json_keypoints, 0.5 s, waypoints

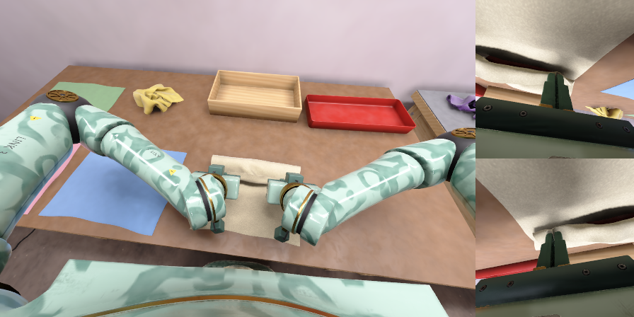R 378 -115 35, 62 -5 -78, 7 100 0, 3. L 389 62 36, 62 -4 -78, 6 100 0, 2. Base. Camera 169 4 479, 54 3 -84, 6 -100 0
{"right": {"points": [303.9, -108.9, 128.9, 377.2, -125.9, 34.8, 378.9, -103.4, 34.7]}, "left": {"points": [314.4, 66.8, 130.3, 389.3, 73.0, 36.1, 388.0, 50.9, 36.2]}, "base": [0.0, 0.0, 0.000]}

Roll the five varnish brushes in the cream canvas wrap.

{"right": {"points": [311.3, -107.3, 129.0, 384.6, -124.6, 34.9, 386.3, -101.5, 34.8]}, "left": {"points": [320.7, 69.1, 130.4, 395.7, 75.7, 36.3, 394.3, 52.8, 36.4]}, "base": [-4.4, -1.6, 0.000]}
